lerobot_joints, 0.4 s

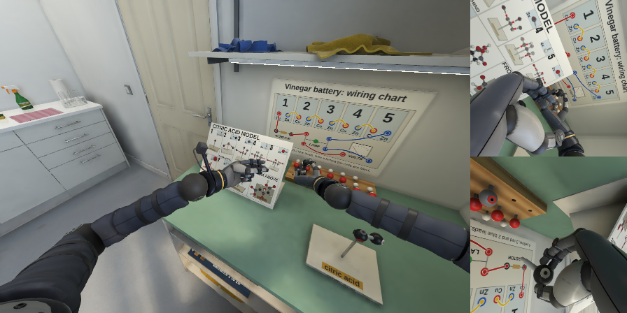R joints 75 43 -92 97 8 -34 -74, 713 -138 182, 97 10 23, 16 46 -87, 27, tips 15 23 124, 24 64 125, 7 66 125, -10 42 58, -22 41 53. L joints 38 44 -44 125 31 -38 141, 538 35 270, 25 -97 7, -90 -20 40, 43, tips 15 -18 124, 24 -76 126, 6 -76 125, -10 -40 66, -21 -39 60. Torso joints 710. Base. Head 14 35. Camera 135 22 589, 79 20 -58, 25 -97 0
{"right_j1.pos": 75.4, "right_j2.pos": 42.5, "right_j3.pos": -92.2, "right_j4.pos": 97.2, "right_j5.pos": 7.7, "right_j6.pos": -33.9, "right_j7.pos": -74.0, "right_grip.pos": 28, "right_thumb_x.pos": 15.1, "right_thumb_y.pos": 23.3, "right_thumb_z.pos": 124.2, "right_index_x.pos": 24.1, "right_index_y.pos": 64.3, "right_index_z.pos": 125.2, "right_middle_x.pos": 6.5, "right_middle_y.pos": 65.6, "right_middle_z.pos": 125.4, "right_ring_x.pos": -10.4, "right_ring_y.pos": 41.6, "right_ring_z.pos": 58.2, "right_little_x.pos": -21.8, "right_little_y.pos": 40.7, "right_little_z.pos": 53.4, "left_j1.pos": 38.3, "left_j2.pos": 44.1, "left_j3.pos": -44.0, "left_j4.pos": 125.1, "left_j5.pos": 30.9, "left_j6.pos": -37.9, "left_j7.pos": 141.2, "left_grip.pos": 45, "left_thumb_x.pos": 15.0, "left_thumb_y.pos": -17.8, "left_thumb_z.pos": 124.2, "left_index_x.pos": 23.9, "left_index_y.pos": -76.0, "left_index_z.pos": 125.6, "left_middle_x.pos": 5.9, "left_middle_y.pos": -75.7, "left_middle_z.pos": 125.5, "left_ring_x.pos": -10.0, "left_ring_y.pos": -40.2, "left_ring_z.pos": 66.3, "left_little_x.pos": -21.1, "left_little_y.pos": -39.4, "left_little_z.pos": 59.6, "t1.pos": 710.5, "forward.pos": 0.0, "left.pos": 0.0, "turn_left.pos": 0.0, "pan.pos": 14.4, "tilt.pos": 35.1}

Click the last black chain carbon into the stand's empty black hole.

{"right_j1.pos": 74.1, "right_j2.pos": 43.6, "right_j3.pos": -95.2, "right_j4.pos": 106.4, "right_j5.pos": -13.3, "right_j6.pos": -44.6, "right_j7.pos": -83.9, "right_grip.pos": 13, "right_thumb_x.pos": 15.2, "right_thumb_y.pos": 29.4, "right_thumb_z.pos": 123.1, "right_index_x.pos": 22.9, "right_index_y.pos": 61.9, "right_index_z.pos": 124.6, "right_middle_x.pos": 6.4, "right_middle_y.pos": 62.2, "right_middle_z.pos": 124.3, "right_ring_x.pos": -10.6, "right_ring_y.pos": 41.9, "right_ring_z.pos": 57.8, "right_little_x.pos": -21.3, "right_little_y.pos": 40.6, "right_little_z.pos": 54.1, "left_j1.pos": 54.1, "left_j2.pos": 31.8, "left_j3.pos": -43.5, "left_j4.pos": 128.6, "left_j5.pos": 33.7, "left_j6.pos": -82.0, "left_j7.pos": 150.0, "left_grip.pos": 44, "left_thumb_x.pos": 15.2, "left_thumb_y.pos": -17.9, "left_thumb_z.pos": 124.2, "left_index_x.pos": 23.8, "left_index_y.pos": -76.1, "left_index_z.pos": 125.6, "left_middle_x.pos": 5.8, "left_middle_y.pos": -75.8, "left_middle_z.pos": 125.4, "left_ring_x.pos": -10.0, "left_ring_y.pos": -40.3, "left_ring_z.pos": 66.2, "left_little_x.pos": -20.8, "left_little_y.pos": -39.5, "left_little_z.pos": 59.7, "t1.pos": 710.6, "forward.pos": 0.0, "left.pos": 0.0, "turn_left.pos": 0.0, "pan.pos": 14.3, "tilt.pos": 35.1}
